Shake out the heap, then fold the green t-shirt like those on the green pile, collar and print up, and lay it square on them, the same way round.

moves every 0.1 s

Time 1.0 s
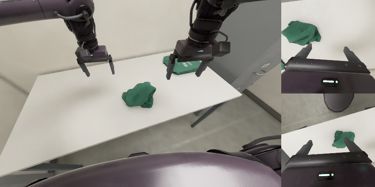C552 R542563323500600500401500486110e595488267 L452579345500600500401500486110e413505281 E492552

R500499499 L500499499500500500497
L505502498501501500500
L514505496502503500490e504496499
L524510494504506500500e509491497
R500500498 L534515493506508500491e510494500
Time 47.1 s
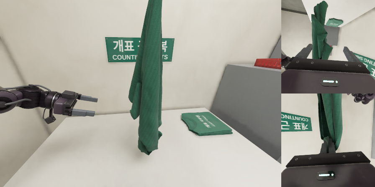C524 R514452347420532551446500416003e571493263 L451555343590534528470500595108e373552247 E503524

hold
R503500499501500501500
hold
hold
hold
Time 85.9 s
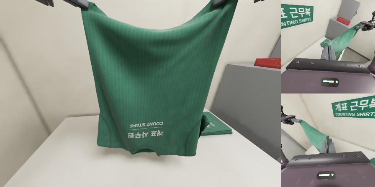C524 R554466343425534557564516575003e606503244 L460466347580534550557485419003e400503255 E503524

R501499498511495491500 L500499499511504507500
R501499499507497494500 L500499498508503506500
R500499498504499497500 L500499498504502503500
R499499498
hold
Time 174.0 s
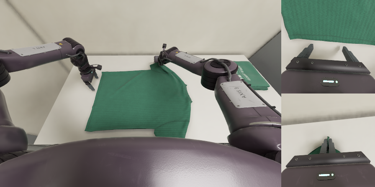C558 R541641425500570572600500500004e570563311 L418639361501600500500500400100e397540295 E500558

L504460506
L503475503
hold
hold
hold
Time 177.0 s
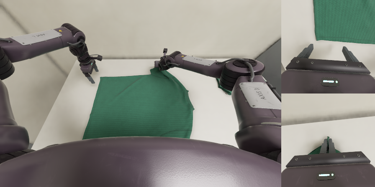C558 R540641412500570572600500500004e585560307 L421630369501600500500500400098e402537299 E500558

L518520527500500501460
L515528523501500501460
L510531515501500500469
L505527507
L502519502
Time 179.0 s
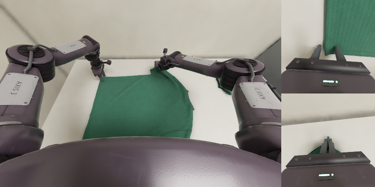C558 R540641411500570572600500500004e585559307 L427647379500600500500500400046e420549308 E500558

hold
hold
L500501497
L500502497
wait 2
L500501496500500500494
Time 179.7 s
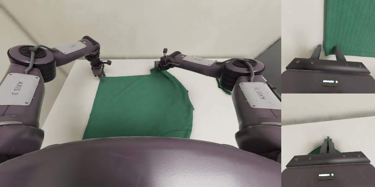C558 R540641412500570572600500500004e585560307 L427647379500600500500500400046e420550309 E500558

L500501495500500500487
L500501494
L500500494500500500481
L500500495
L500500495501500500493
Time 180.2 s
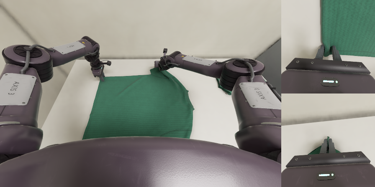C558 R540641412500570572600500500004e585560307 L427647377500600500500500400026e418549308 E500558

L500500494
L500500494500500500494
L500500495
L500500495500500500495
L500500495
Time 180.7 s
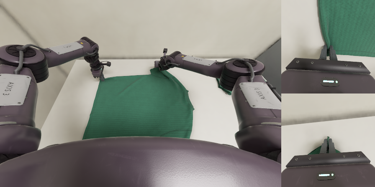C558 R540641412500570572600500500004e585559307 L427647375500600500500500400008e415548307 E500558

L500500495
L500500494
L500500495
L500500496
hold
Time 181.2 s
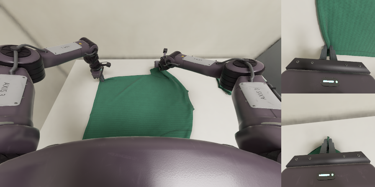C558 R540641412500570572600500500004e585559307 L427647374500600500500500400008e413548306 E500558

hold
hold
hold
R500493495 L500498496501500500500
R501487491 L500494495503500500500
R502480487 L500490493504500500500
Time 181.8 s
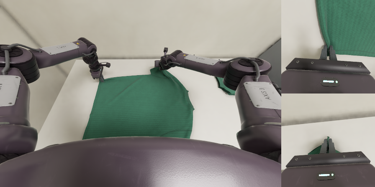C558 R541637409500570572600500500004e587558306 L427646372500600503500503400007e410546304 E500558

R502475483 L501487492505500500495
R502475481 L501486491506500500500
R502477480 L501487491507500500500
R502478478 L500488491507500500500
R502479477 L500491491506500500500
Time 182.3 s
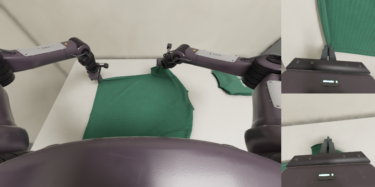C558 R541624398500569572600500500004e597551302 L427639368500599515500515401003e398542296 E500558

R501481475 L500492491506500500500
R502483474 L500493490506500500500
R502485473499500500500 L501494489507500500500
R501485473 L501494490507500500500
R501485473499500500500e509493493 L500495490507500500500
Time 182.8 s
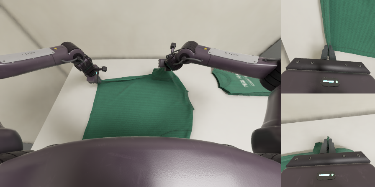C558 R542615384500570571600500500004e606548296 L427636364500596527500527404003e389541288 E500558

R502487472e509492493 L501495490506500500500
R502489471498500500500 L501496490506500500500
R502491470 L501496490507500500500
R501492470 L500497490507500500500
R501494470499500500500 L500497490507500500500
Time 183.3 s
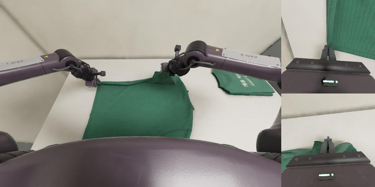C558 R543609368499571570600500501004e611544291 L427634358500592539500539408003e383542279 E500558

R502498470 L500498489507500500500
R502502469499500500500 L501499489507500500500
R502505469499499500500 L501500490506501500500
R501507470498498500500 L500501490506500500500
R501510471e505500494 L500502490506500500500
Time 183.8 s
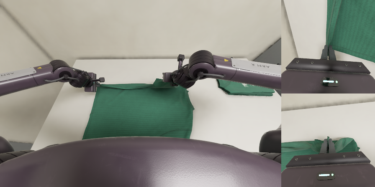C558 R543612352498573568600500503004e616545286 L427634353500587550500550413003e377544271 E500558

R502512472499499500500 L501502490506500500500
R501513472 L501502491506500500500
R501514472499499500500 L501502491506500500500
R502515473499498500500 L501503491507500500500
R502516473499498500500 L500503490507500500500
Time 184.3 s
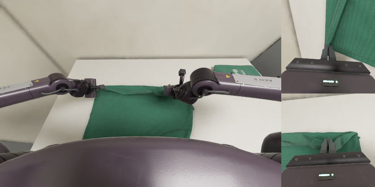C558 R544620337496574567600500505004e620548281 L428637349500580560500560420003e374547263 E500558

R501518474499499500500 L500503490506500500500
R501519476499499500500 L501504491505500500500
R501521478498498500500 L501506492505500500500
R501522479498498500500 L500506492505500500500
R501524480499498500500e507503485 L500506491505501500500
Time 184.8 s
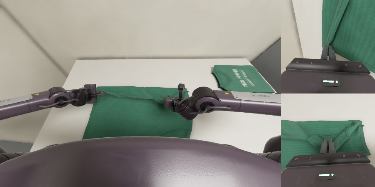C558 R545632324495576565600500508004e624553274 L428640344500574567500567426003e372549257 E500558

R501523482 L500506492505500500500
R501518487499499500500 L500505494504500500500
R501514491 L501503496
R501508495e502503496 L501502498501500500500
L500500499
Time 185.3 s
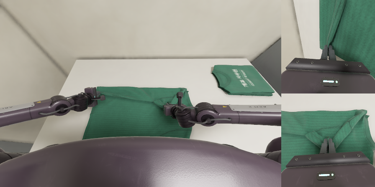C558 R545640319495577564600500509004e626554270 L428642342500571571500571429003e372551255 E500558

hold
hold
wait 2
R500500499 L501499500
R500501500 L501499501
hold
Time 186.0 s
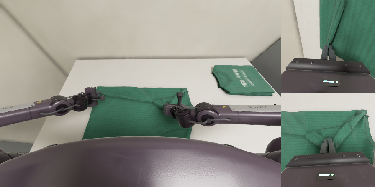C558 R545640320494577564600500509004e626555271 L428642343500571571500571429003e372551255 E500558

hold
R500499498
hold
R501497501
R501493506501500500500
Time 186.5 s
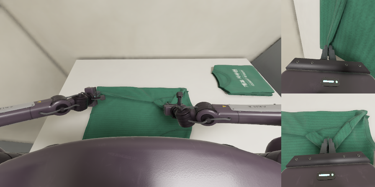C558 R545640320494577564600500509004e626555271 L428642343500571571500571429003e372551255 E500558

R500487512
R499481517502501500500
R500479521502501500500
R501478524502501500500
R500479525502502500500
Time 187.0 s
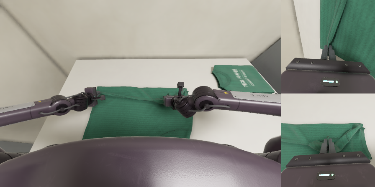C558 R544630331495575566600500508004e624554274 L428642343500571571500571429003e372551255 E500558

R500481525503502500500
R499483526503501500500
R499485528503501500500
R499487529503501500500e492493513
R498490529502501500500
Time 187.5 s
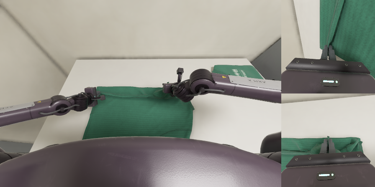C558 R544621346496571570600500505004e620551281 L428642343500571571500571429003e372551255 E500558

R498490530503501500500 L500499499
R498491530503501500500
R498492530503501500500
R498492530503501500500
R498492530503501500500
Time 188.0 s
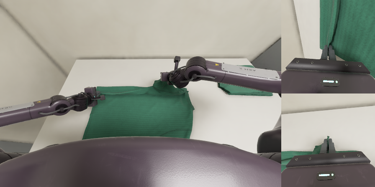C558 R542617364498568574600500503004e615550288 L428642343500571571500571429003e372551255 E500558

R498492531503502500500
R499496518504502500500
R501502495504501500500
R503507478503500501500
R503509471502500501500e509501489
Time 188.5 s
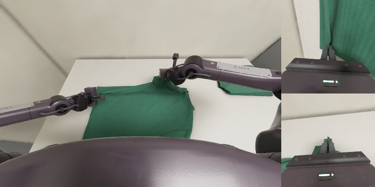C558 R542616368500563577600500501004e614551288 L428642342500571571500571429003e372551254 E500558

R503511470502500500500
R503512471
R503515471
R502516472501500500500
R501518474
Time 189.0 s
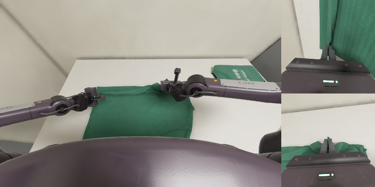C558 R543625352500562579600500500004e619553282 L428642342500571571500571429003e372551255 E500558

R501520475
R501522477
R501523479
R502520482e492500510
R502516486e494507508
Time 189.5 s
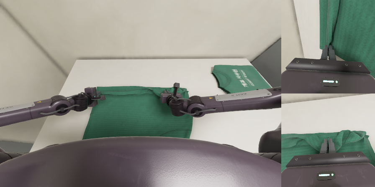C558 R544636341500561579600500501004e617551285 L428642343500571571500571429003e372551255 E500558

R502511490e495506507
Re496500504
hold
hold
hold
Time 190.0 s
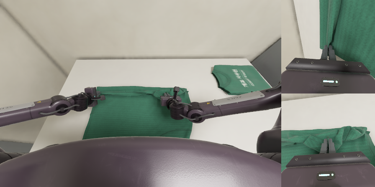C558 R544639338500561579600500501004e616552287 L428642343500571571500571429003e372551255 E500558

hold
hold
hold
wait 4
R501496492499500500500e507505491
R501491485498500500500e513508481 L500498499
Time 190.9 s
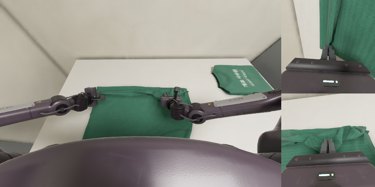C558 R544638336500562578600500501004e617553285 L428642342500571571500571429003e372551255 E500558

R501484478496499500500 L500497499499500500500
R501480475496498500500 L500496500498500500500
R501482481496499500500 L501496500
R499485490497499501500 L501497500498500500500
R501488494497499500500 L500497501
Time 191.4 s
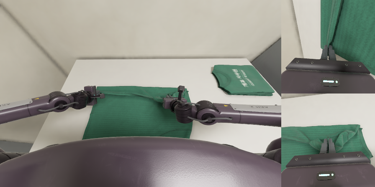C558 R544628328497567574600501503004e626556269 L428640343500573568500568427003e372550255 E500558

R500487495497499500500 L500496501499500500500
R502486497 L500496501498500500500
R503484503e491515512 L500496502498500500500
R502482508499501499500e487517521 L500495503497500500500
R501481512e485510525 L501494503497500500500
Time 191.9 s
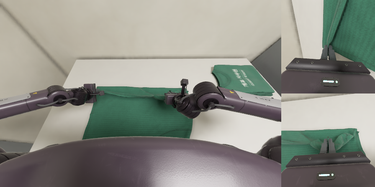C558 R544619329497570572600501503004e624563271 L428638345500576565500565424003e372550257 E500558

R500478518500502499500e485499529 L501493504497500500500
R500476523e487486527 L500493505496500500500
R499476526e491477521 L499492507496500500500
R498480528500501500500e493477517 L500492508495500500500
R499485530e495479512 L500492509494500501500
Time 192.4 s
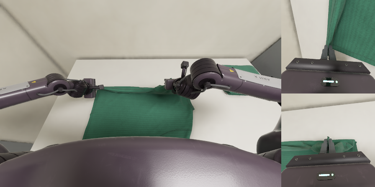C558 R544608344499570572600500501004e618556283 L428634349500581559500559419003e374547261 E500558

R499490532500501500500e494488510 L500494510494500501500
R499493533e495495509 L501494512493500500500
R498496533 L501495512492500500500
R499497533 L500496512492499500500
R499497533 L500497513492499500500
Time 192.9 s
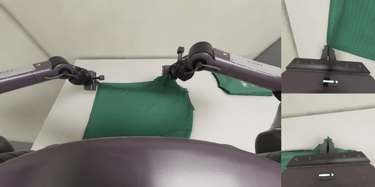C558 R543605363500570571600500500004e614552288 L427632356500589546501546411003e378544272 E500558

R499498533 L500498513492500500500
R499501533 L500499512491500500500
R499507532 L500501511491500500500
R499512530 L500503511491500501500
R499516528 L500505510492501501500
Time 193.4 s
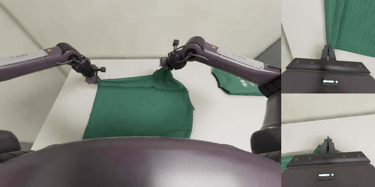C558 R542609381500570572600500500004e609554293 L427633363500595531500531405003e386542283 E500558

R499519526 L500505509492500500500
R499521525 L500505508492500500500
R499522525 L500505508492500500500
R499523524 L500506508493500500500
R499524523 L500507508494500500500
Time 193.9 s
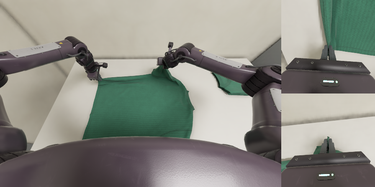C558 R541622396500570572600500500004e602559298 L427637368500599516500516401003e395542293 E500558

R499525522 L500507506495500500500
R499524519 L500506505495500500500
R499520513 L501505503496500500500
R500513508 L501503502498500501500
R500506503 L500501500499500501500
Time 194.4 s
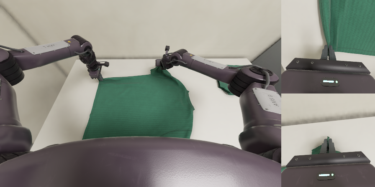C558 R541632405500570572600500500004e594563302 L427640371500600509500509400003e402544299 E500558

hold
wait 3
R501499499
hold
hold
R500496495501500500500 L501498497501500500500
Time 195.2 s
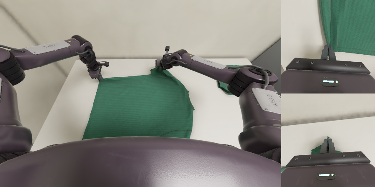C558 R541633405500570572600500500004e594563302 L427640371500600509500509400003e402544299 E500558

R501491490 L501497495502500500500
R502486483501500500500 L500495493504500500500
R502482478501500500500 L500493491505500500500
R502481475502500500500 L500493490505500499500
R502482474502500500500 L500494489506500499500
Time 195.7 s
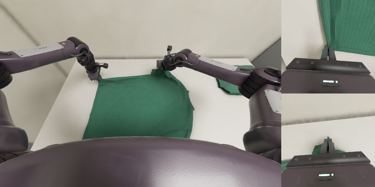C558 R541625396500568574600500500004e602561297 L427638367500599516500516401003e395543294 E500558

R502484473502500500500 L500495489507500500500
R502485472502500500500 L500495489507500500500
R502487471502500500500 L500495489507500500500
R502488471502500500500 L501495489508500500500
R502489471502500500500 L501496488509500500500
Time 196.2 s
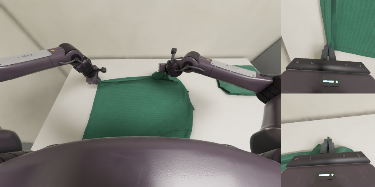C558 R542617380499565576600500501004e611559290 L427636362500595530500530405003e386543285 E500558

R502490470503500500500 L501496488509500500500
R502494470503501500500 L501497487509500500500
R502497470502501500500 L500497487509500500500
R502502470502500500500 L500499486509500500500
R503507470e510498487 L501501485509500500500
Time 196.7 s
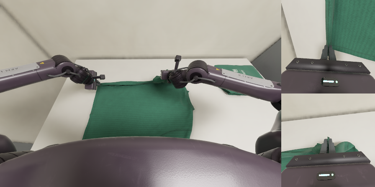C558 R543615364500561579600500500004e618559282 L427634355500589546500546411003e379545273 E500558

R503511471501500500500 L501502485509500500500
R503513472501500500500 L501502486509500500500
R502516473502500500500 L501504487509501500500
R501518475 L500505487509500500500
R501519477 L500505487509500500500
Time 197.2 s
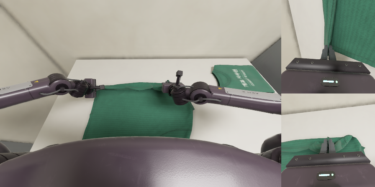C558 R545624349500559581600500500004e623558275 L428637348500580560500560420003e374548262 E500558

R501521478501500500500 L500506487507500500500
R502523481502500500500e492497513 L500508488506500500500
R503524483e489506516 L501509490506500499500
R503522486e489512514 L500508492506500499500
R502516490e492514508 L500506494504500500500
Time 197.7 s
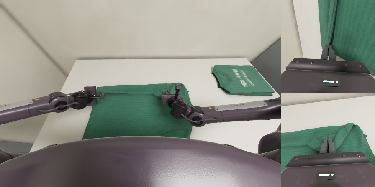C558 R545636339500558581600500500004e619559280 L428641343500572569501569428003e372551255 E500558

R501509495e495511504 L500503496
R500503498501500500500 L501500498501500500500
hold
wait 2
L500499499
R501500498500500500526 L500499499500500500519
